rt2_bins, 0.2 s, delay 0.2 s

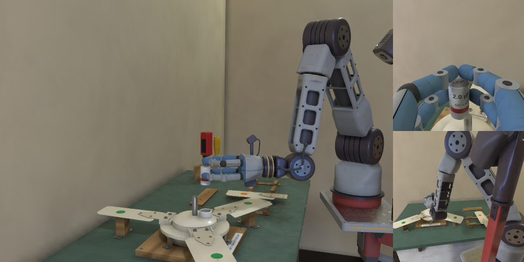R 792 333 1025, 99 14 -1, 14 -99 -2, 0, tips 18 -7 146, 18 8 146, -18 19 149, -18 -18 149. Base. Camera 702 1385 1264, 11 -99 -13, -99 -11 0

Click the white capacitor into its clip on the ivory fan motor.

0 128 128 114 128 128 128 255 128 128 128 128 128 128 128 128 128 128 128 128 128 128 128
